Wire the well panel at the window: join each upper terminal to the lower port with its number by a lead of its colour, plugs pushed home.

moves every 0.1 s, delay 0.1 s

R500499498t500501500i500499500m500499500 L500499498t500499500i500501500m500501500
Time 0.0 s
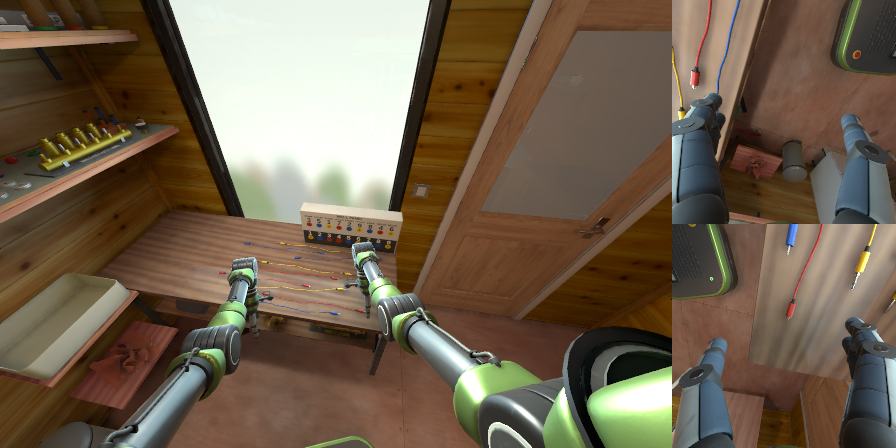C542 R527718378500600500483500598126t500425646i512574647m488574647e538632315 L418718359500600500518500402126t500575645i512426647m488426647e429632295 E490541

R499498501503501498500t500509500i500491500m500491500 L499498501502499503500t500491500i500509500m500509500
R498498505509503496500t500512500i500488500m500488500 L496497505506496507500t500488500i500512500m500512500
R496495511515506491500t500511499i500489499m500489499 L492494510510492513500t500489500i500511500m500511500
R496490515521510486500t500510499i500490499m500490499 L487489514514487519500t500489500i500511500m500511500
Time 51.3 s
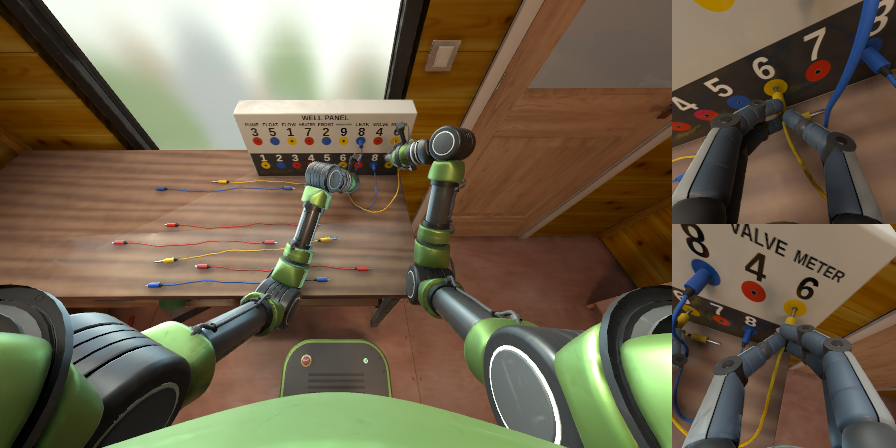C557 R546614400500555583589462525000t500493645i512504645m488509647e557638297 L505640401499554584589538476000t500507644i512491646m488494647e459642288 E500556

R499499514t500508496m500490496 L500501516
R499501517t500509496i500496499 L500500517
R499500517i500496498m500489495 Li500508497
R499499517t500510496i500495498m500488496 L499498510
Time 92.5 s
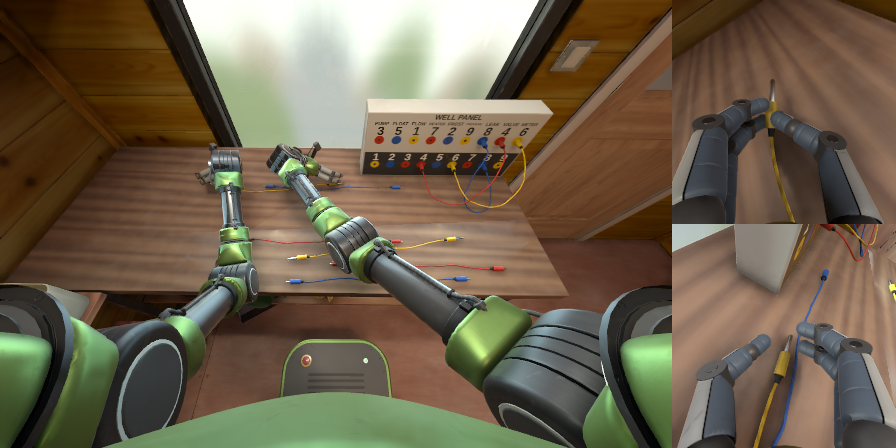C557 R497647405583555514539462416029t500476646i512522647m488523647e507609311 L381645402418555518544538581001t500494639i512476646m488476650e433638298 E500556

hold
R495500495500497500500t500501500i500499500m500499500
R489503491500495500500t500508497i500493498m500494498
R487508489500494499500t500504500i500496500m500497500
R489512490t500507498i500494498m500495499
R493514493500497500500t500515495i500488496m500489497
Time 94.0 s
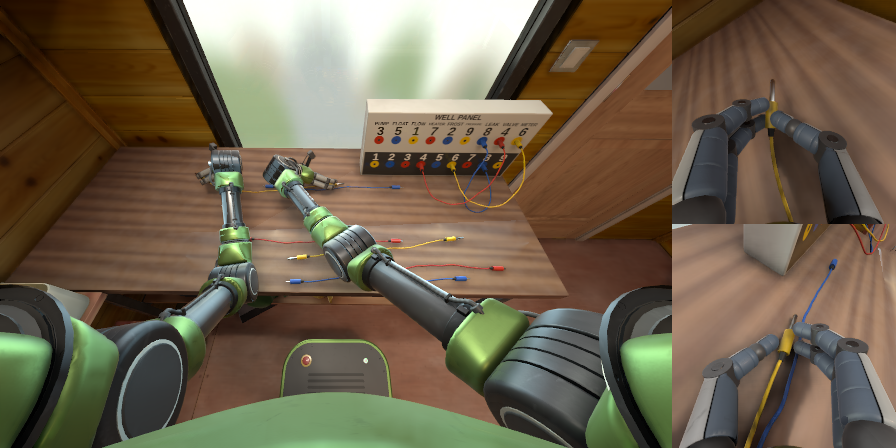C557 R493652403582554519544462419015t500486644i512518647m488518646e506613308 L381645403418555518544538582001t500494639i512476646m488476650e433638298 E500556

Rt500517497i500505500
Rt500515496m500487495
Rt500511496m500479491
Rt500509497m500478491
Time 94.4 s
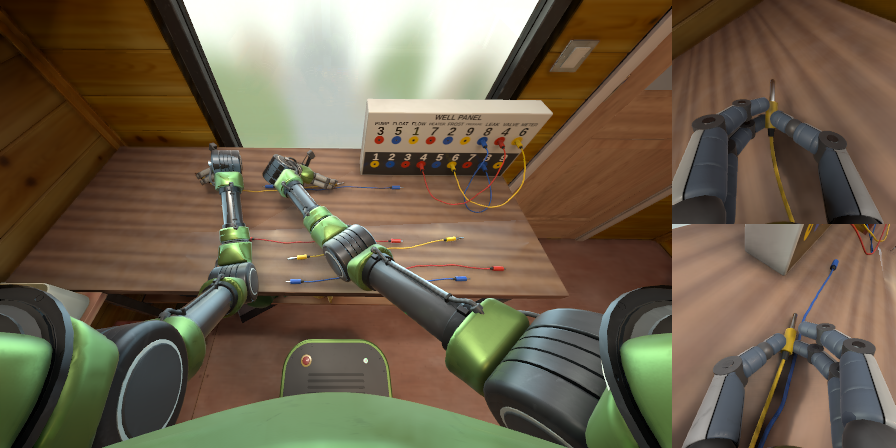C557 R492652403582554519544462419009t500494644i512524647m488516647e506612307 L381645403418555518544538581001t500494639i512476646m488476650e433638298 E500556

hold
hold
hold
hold
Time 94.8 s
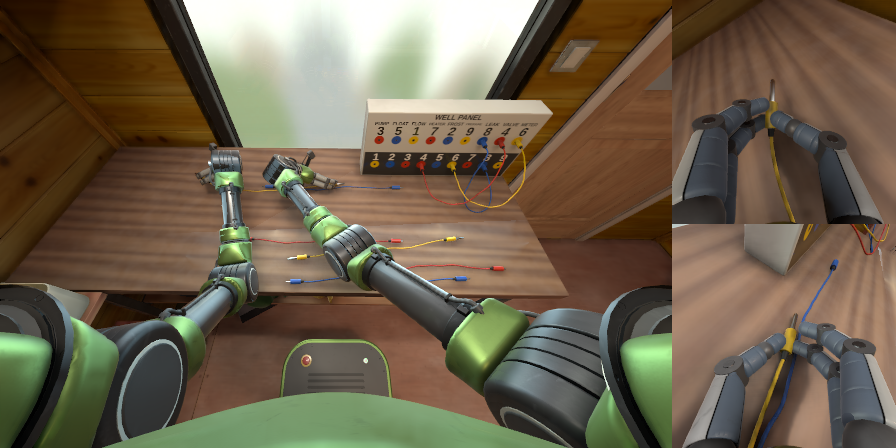C557 R492652403582554519544462419009t500493645i512524647m488515647e506612308 L381645403418555518544538581001t500494639i512476646m488476650e433638298 E500556

R502497498500500500500
R502492497500499500500
R501485494500495500500
R499479491500491500500
R497477487500487500500
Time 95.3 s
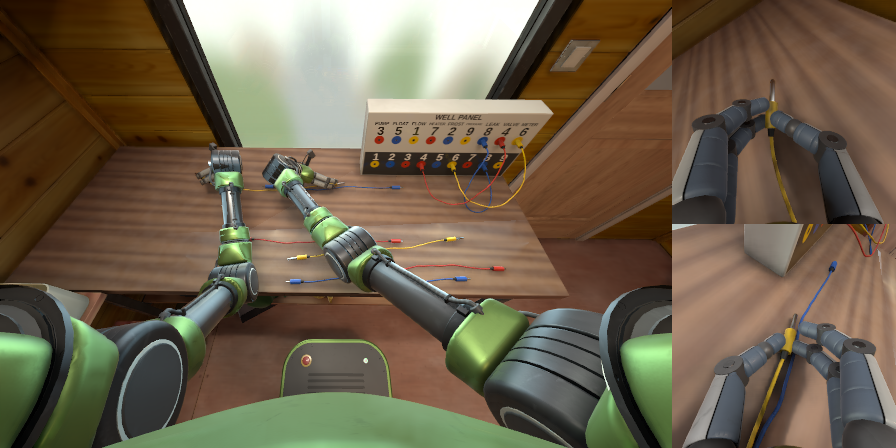C557 R493651402582554520545461420009t500493645i512524647m488514647e507614306 L381645402418555518544538581001t500494639i512476646m488476650e433638297 E500556

R497479484501485500500
R497484485501486500500
R498489487500488500500
R499493492
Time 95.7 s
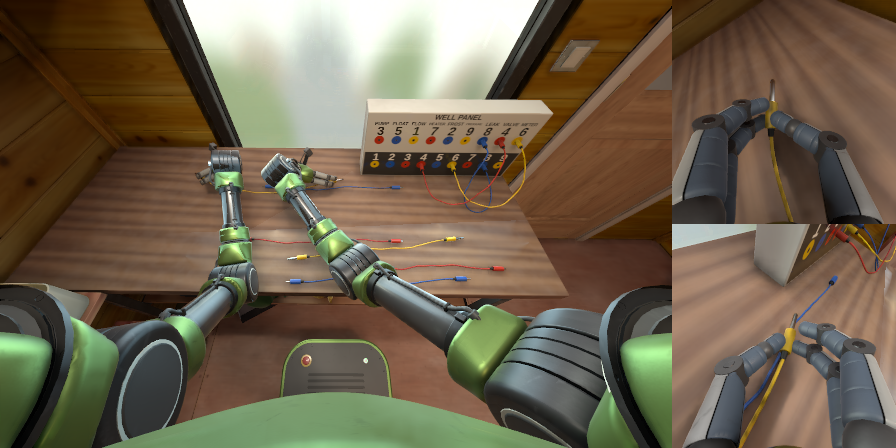C557 R491644398577555532557462427009t500493645i512524647m488514647e510624299 L381645402418555518544538581001t500494639i512476646m488476650e433638298 E500556

hold
hold
hold
hold
hold
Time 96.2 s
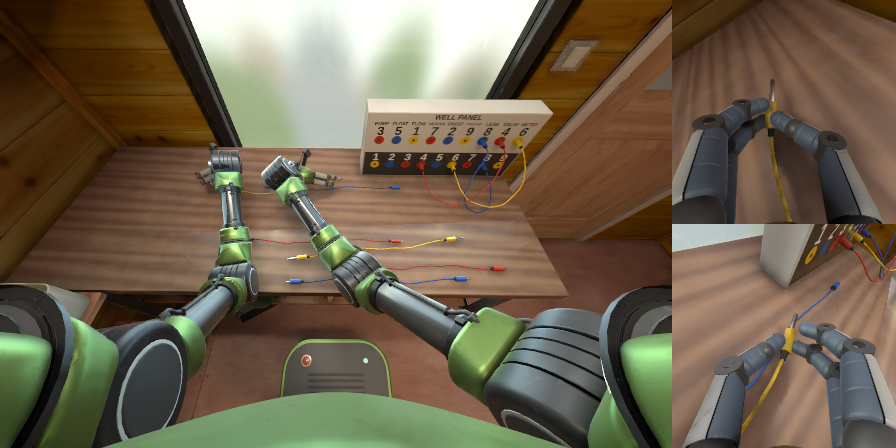C557 R491643396575555537562462431009t500493645i512524647m488514647e511626297 L381645402418555518544538581001t500494639i512476646m488476650e433638298 E500556

hold
R501500500
hold
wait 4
B500499500
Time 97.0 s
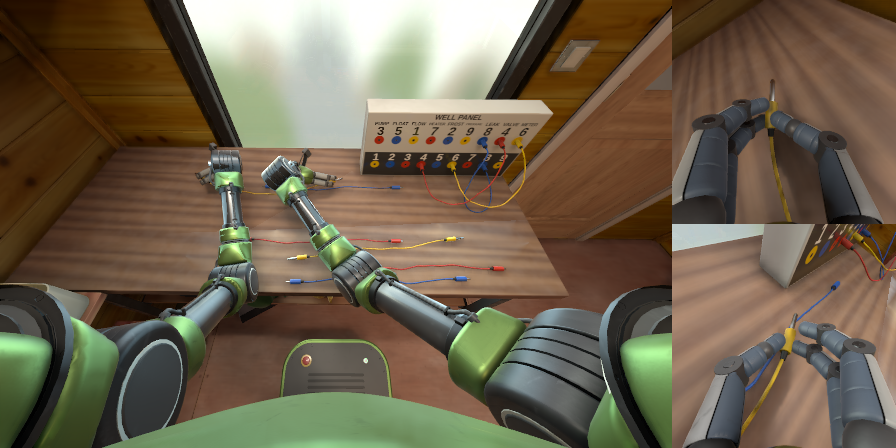C557 R491643397575555537561462431009t500493645i512524647m488514647e511626297 L381645402418555518544538581001t500494639i512476646m488476650e433638298 E500556

B500493500
B500481500
B500466499
B499453498
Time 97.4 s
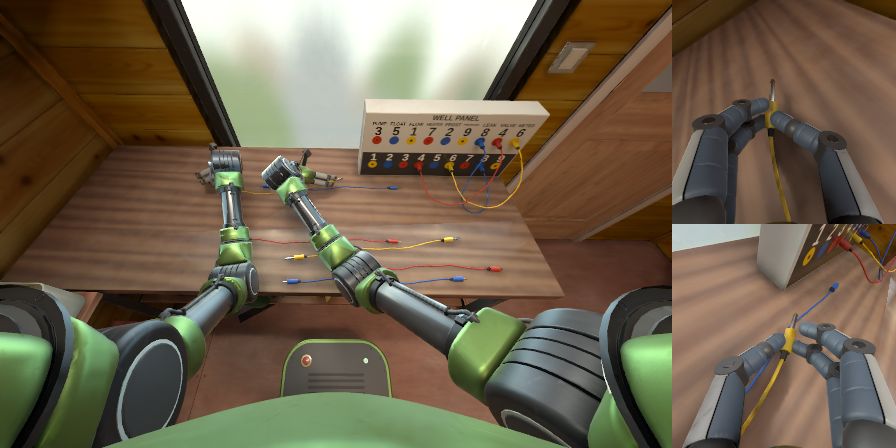C557 R492643397576554537561461431009t500493645i512524647m488514647e512626297 L382646402419555518544538581001t500494639i512476646m488476650e433638298 E500556

B499444498
B499439498
B500437499
B500439499
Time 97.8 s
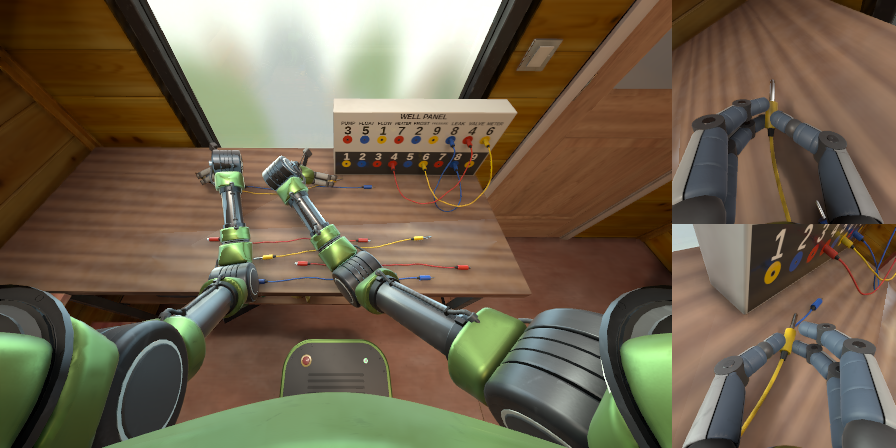C557 R491643397575555537562462431009t500493645i512524647m488514647e508626297 L381645402418555518544538581001t500494639i512476646m488476650e429638298 E500556

B499445499
B499454498
B499465498
B500477499
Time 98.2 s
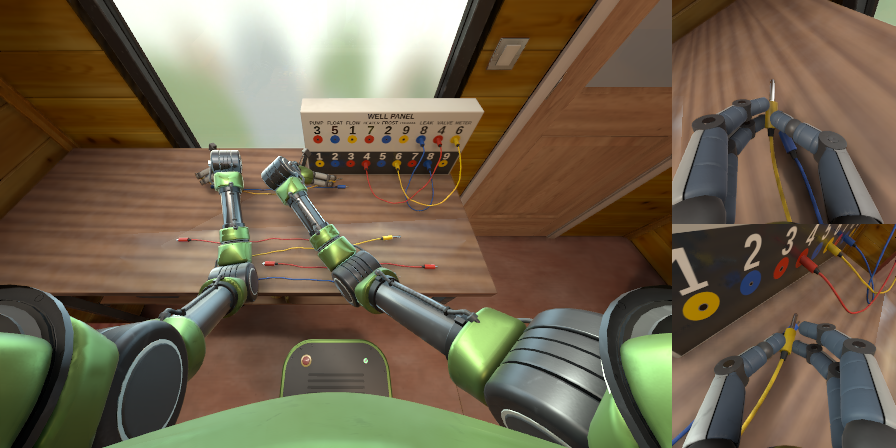C557 R490643397575555537562462431009t500493645i512524647m488514647e508626297 L380645402418554518543538582001t500494639i512476646m488476650e430638298 E500556

hold
hold
hold
hold
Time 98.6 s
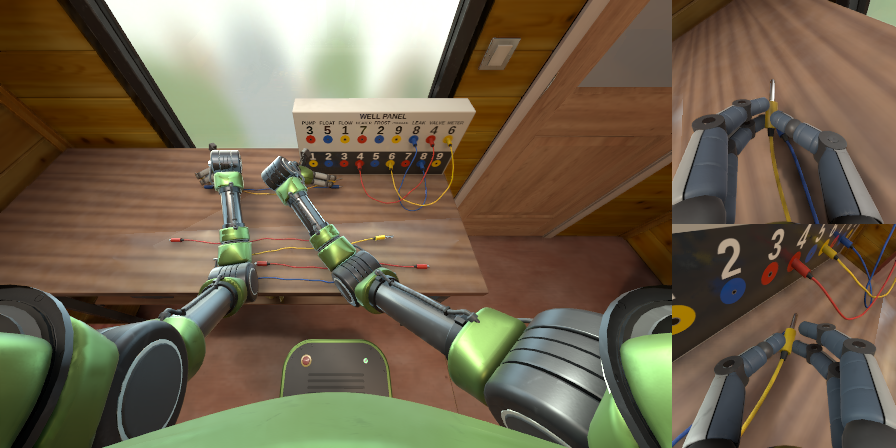C557 R490643397575555537562462431009t500493645i512524647m488514647e511626297 L381645402418555518544538581001t500494639i512476646m488476650e433638298 E500556

R502499499
hold
hold
hold
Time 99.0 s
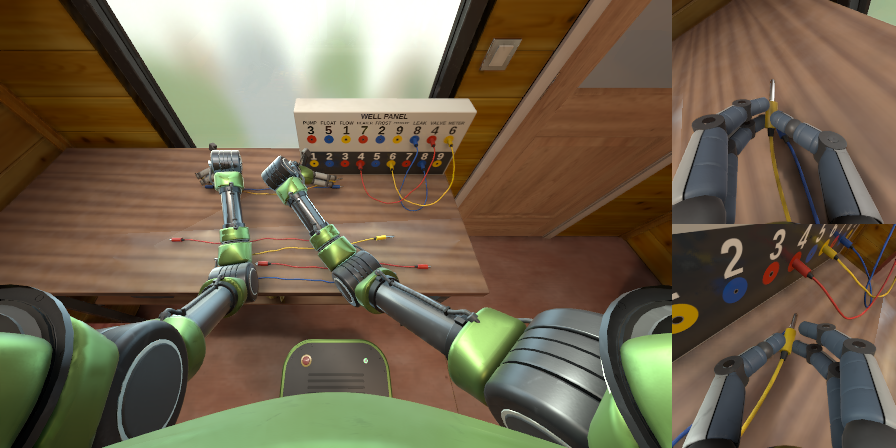C557 R490643397575555537562462431009t500493645i512524647m488514647e511626297 L381645402418555518544538581001t500494639i512476646m488476650e433638298 E500556

hold
hold
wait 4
R501499497
R501498486503499502500 L501498500
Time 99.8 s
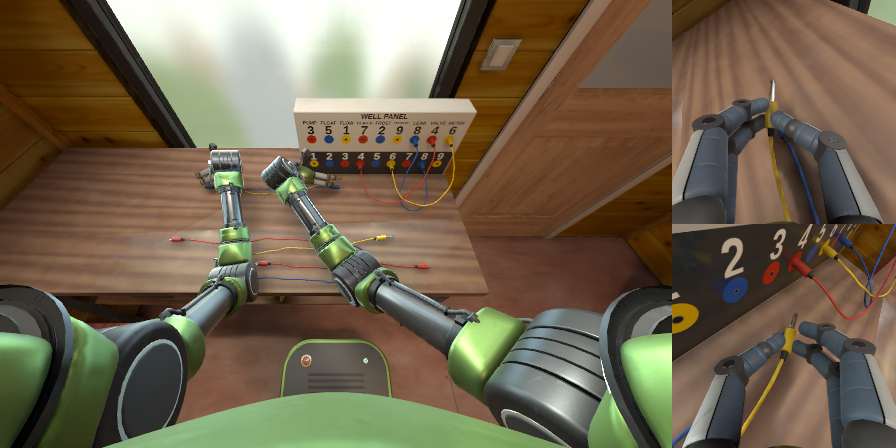C557 R490643397575555537561462431009t500493645i512524647m488514647e511626297 L381645402418555518544538581001t500494639i512476646m488476650e433638298 E500556

R502498472505497504500 L502497501499501500500
R504500454506494506500 L511491504500503500500
R508501441504491507500 L522483506501505500500
R514504437500487505500 L539472508503509500500
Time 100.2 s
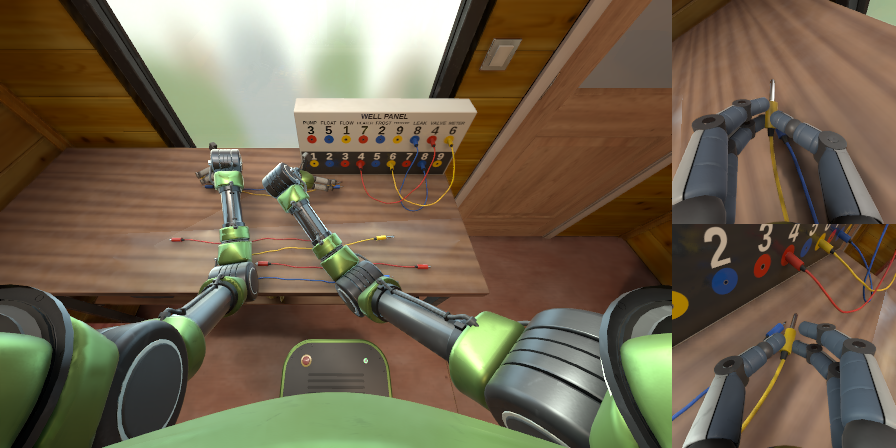C557 R491643390572556541565467431009t500493645i512524647m488514647e514632291 L381645403419555519544539581001t500494639i512476646m488476650e433637298 E500556

R521506440495484503500 L553464510505512501500
R526507448492481501500 L563458510507515501500
R531507455490480500500 L569456509508516500500
R535504463490479499500 L571455507508517500500
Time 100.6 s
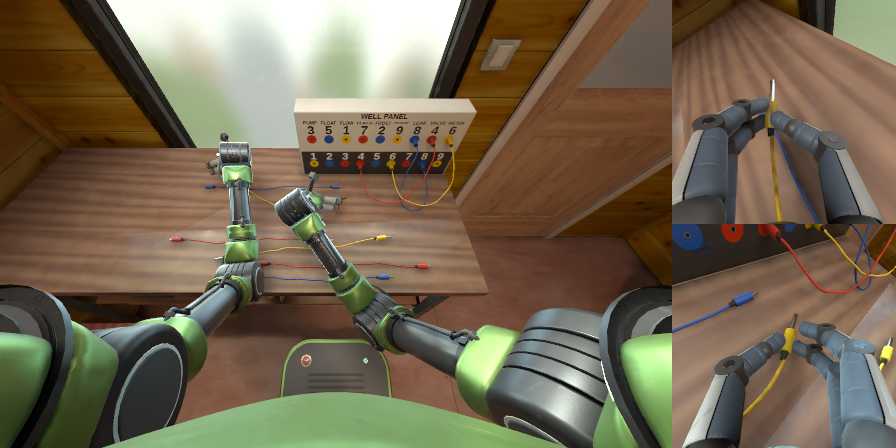C557 R495645372562560551577469444009t500493645i512524647m488514647e525645275 L396635407421553530553535577001t500494639i512476646m488476650e437637299 E500556

R540502468491479499500 L572456505508517500500
R546498474492480499500 L573457503508518500500
R552494478494480500500 L573457501508518500500
R558488482496481500500 L574459498508519501500
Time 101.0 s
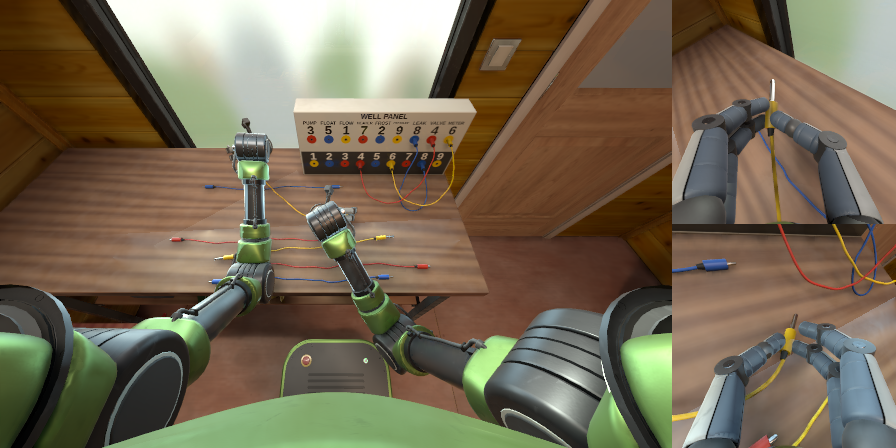C557 R507646361549565557587463467009t500493645i512524647m488514647e537651265 L418621409429550549567529568001t500494639i512476646m488476650e444638299 E500556

R564483485499482500500 L574461494507519501500
R571477489502484500500 L574465490506519501500
R575472493504486499500 L573469486505519501500
R577469497507488498500 L572475483505519501500
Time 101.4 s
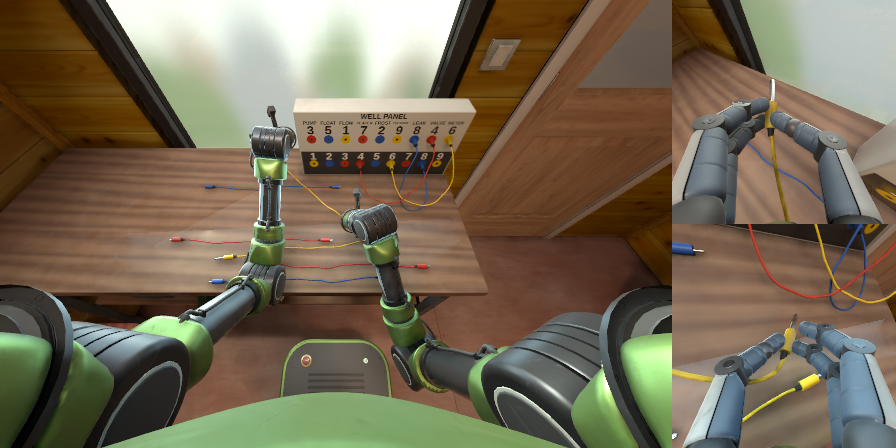C557 R526642356536567564592463486009t500493645i512524647m488514647e547653256 L442608409440545567580524555001t500494639i512476646m488476650e451637299 E500556

R577467501508490497500 L570480481504519501500
R577466505510492496500 L569485479503519501500
R577465508510493496500 L569489477502519501500
R575466512510493495500 L572494476500519501500
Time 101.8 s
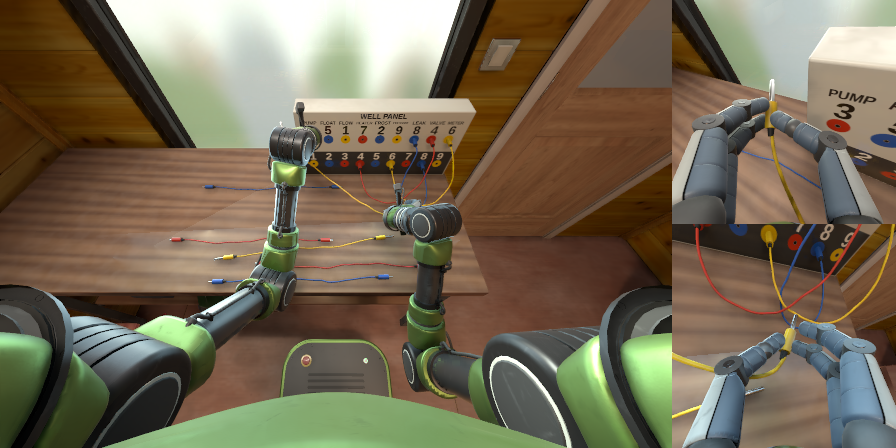C557 R547633356529562572593463495009t500493646i512524647m488514647e552654255 L463602404453541579588523540001t500494639i512476646m488476650e457638296 E500556

R572469515510493494500 L575498476499519502500
R566475518508493494500 L578502478498519502500
R560480521506492495500 L580504480497519503500
R550488524504491496500 L581507483496518503500
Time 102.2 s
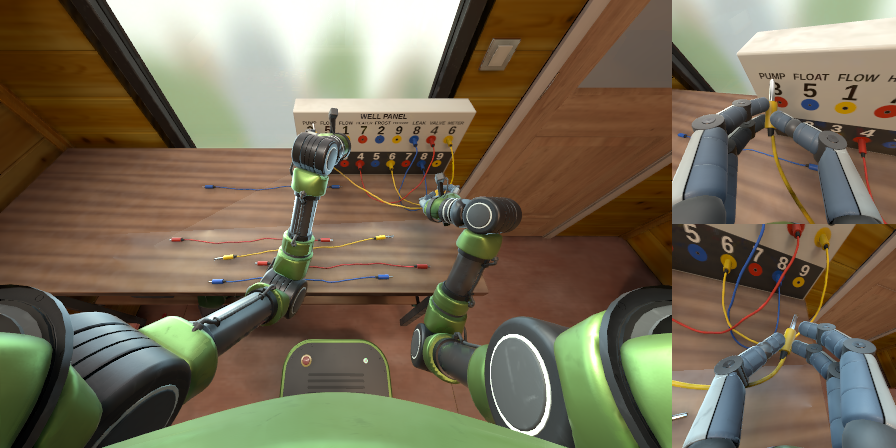C557 R574622361525552582591458499009t500493646i512524647m488514647e558652263 L490600396472540587595525519001t500494639i512476646m488476650e464638293 E500556

R542495528502491498500 L581509487495517504500
R533504531500490500500 L581512491494516505500
R525511535499490502500 L581513495494515505500
R517520539498490503500 L581515500493515506500
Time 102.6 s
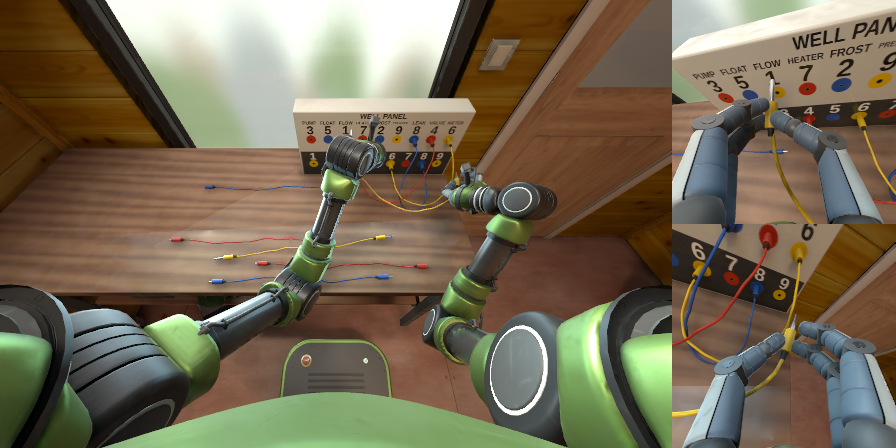C557 R588620370518549586589455507009t500493646i512524647m488514647e567649273 L516603392487544589595530499001t500494639i512476646m488476650e473635292 E500556

R511527543497490504500 L580516504492514506500
R505534548496491504500 L573517509492512506500
R500539550496492504500 L563519512492510506500
R497536546497494503500 L543517514
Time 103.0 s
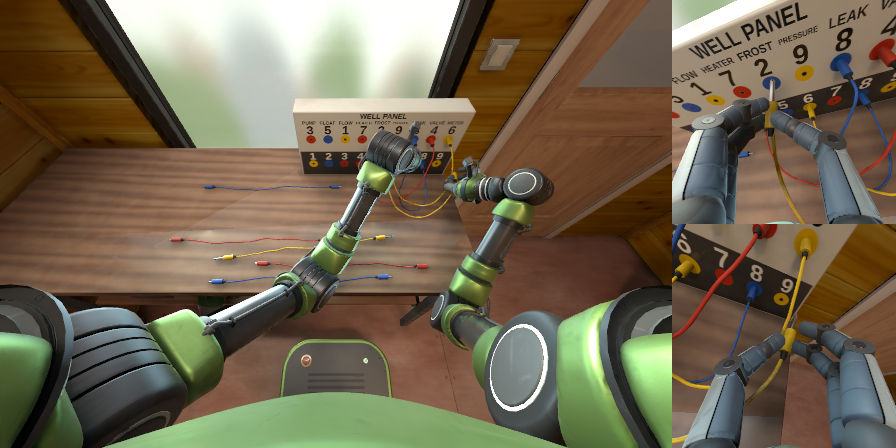C557 R593628384506552585589459519009t500493646i512524647m488514647e572645280 L542609393497550586592536482001t500494639i512476646m488476650e484627296 E500556

R495530537498497501500 L524515513
R496519523 L509509509
L502504504500501500500
hold
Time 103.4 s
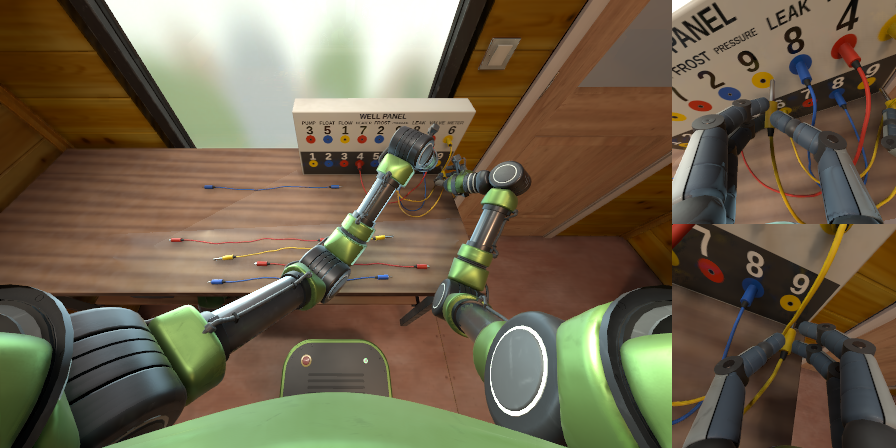C557 R592639397500554584589462524009t500493646i512524647m488514647e573642286 L554614397499554584589538476001t500494639i512476646m488476650e489621298 E500556

hold
hold
hold
hold
hold
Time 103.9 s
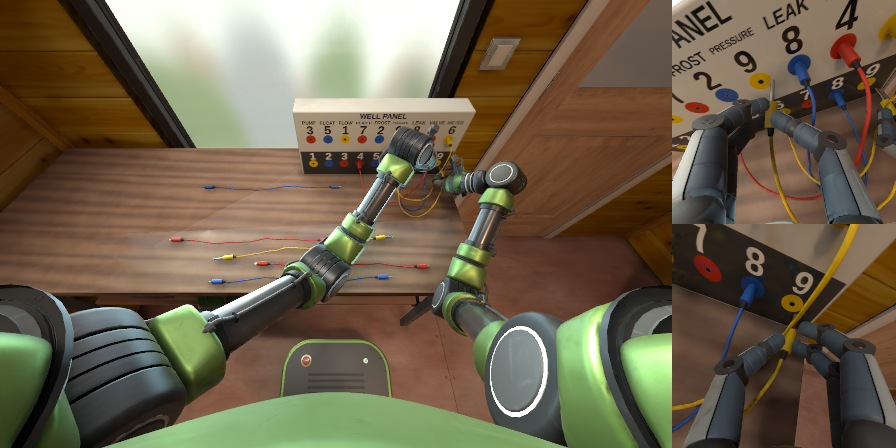C557 R592640398500554584589462524009t500493646i512524647m488514647e573642286 L554614398500554584589538475001t500494639i512476646m488476650e489621299 E500556

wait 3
R498498499 L498499499
R497498499
hold
L498499499
hold
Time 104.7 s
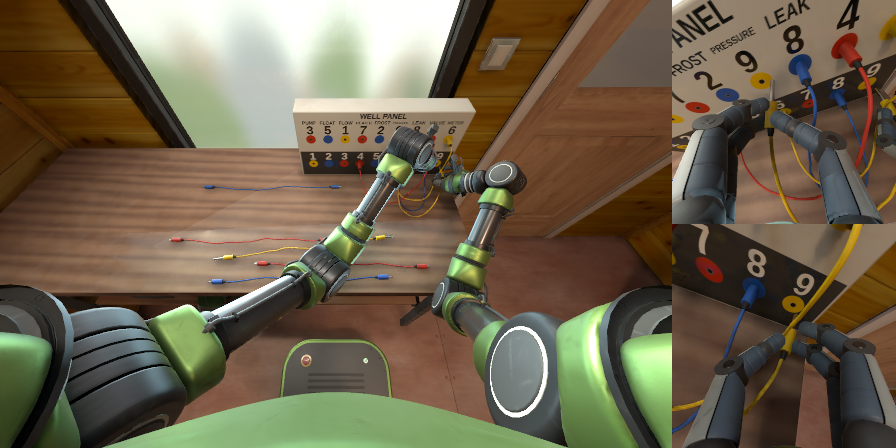C557 R592639398500554584589462524009t500493646i512524647m488514647e572642286 L554614398500554584589538475001t500494639i512476646m488476650e489621299 E500556

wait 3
R498499503500496500500 L498499501499495500500
R497499507500492500500 L498499504499490500500
R497499509500492500500 L498498506499486500500
R498500509 L498498508499485500500
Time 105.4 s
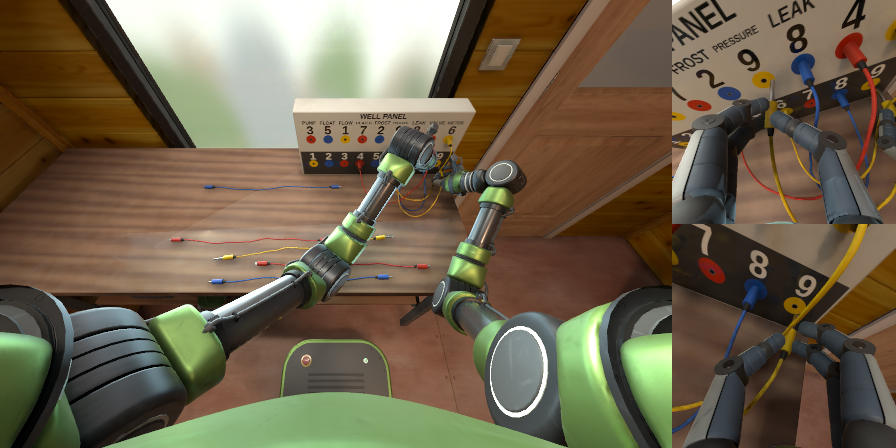C557 R591639399498554584588462527009t500493646i512524647m488514647e573641288 L553614398497555584590538479001t500494639i512476646m488476650e490620299 E500556

R499499510 L497498508499489500500
R498499511 L498498508
R498498509 L498499510
R499499505 L498499511
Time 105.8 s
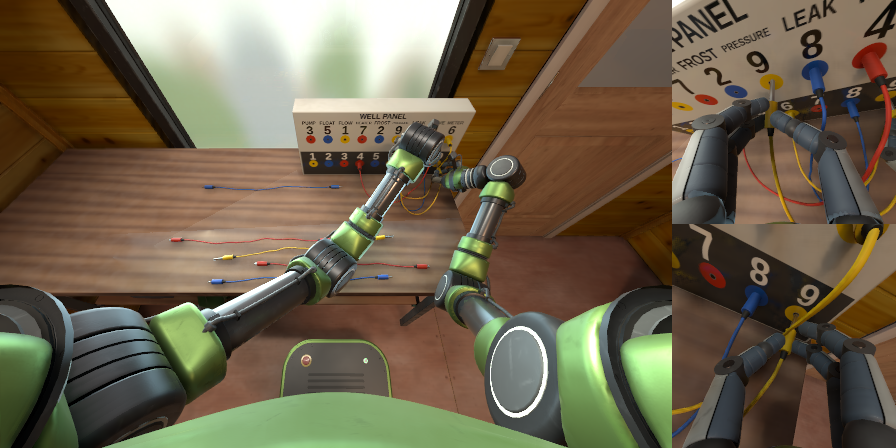C557 R591639402494555584587462531009t500493646i512524647m488514647e574639291 L552614401485556582592538490001t500494639i512476646m488476650e492616300 E500556

L499498509
hold
hold
hold
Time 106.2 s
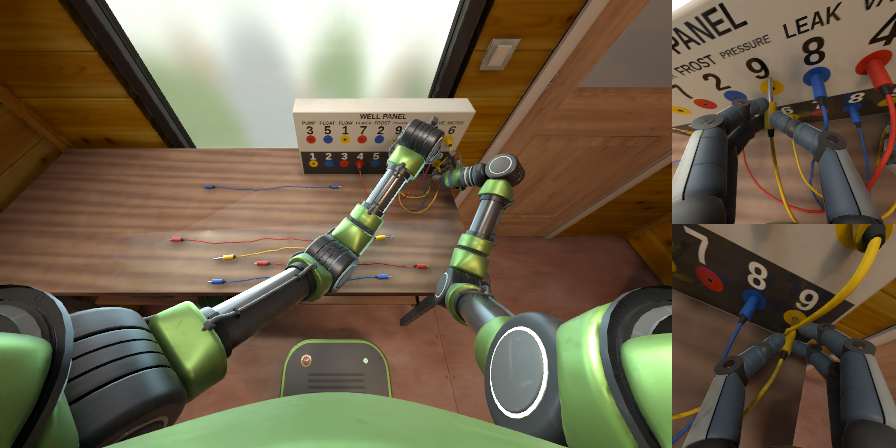C557 R591639404494554584587462531009t500493646i512524647m488514647e575638292 L553614404485556582592538491001t500494638i512475646m488476650e493615302 E500556

Li500501501
hold
Li500502501
Li500502501
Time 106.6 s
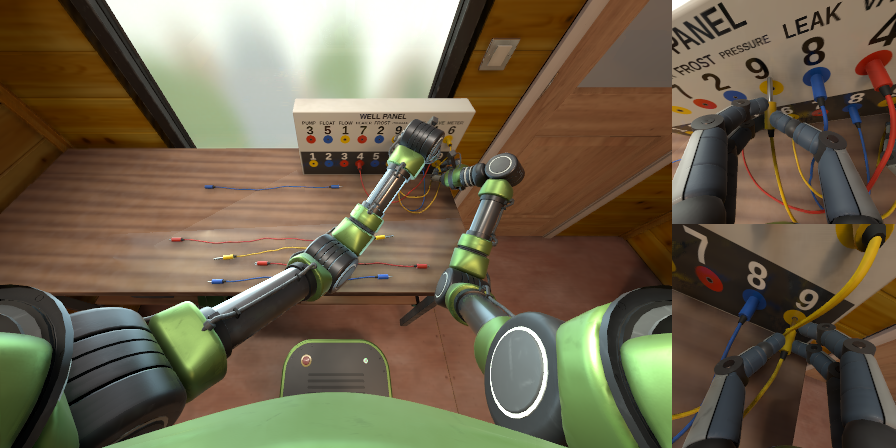C557 R591639404494555584587462531009t500493646i512524647m488514647e575638292 L553614404485556582592538491001t500494638i512475647m488476650e493614302 E500556

hold
hold
L498500503500500500500
hold
R499500501
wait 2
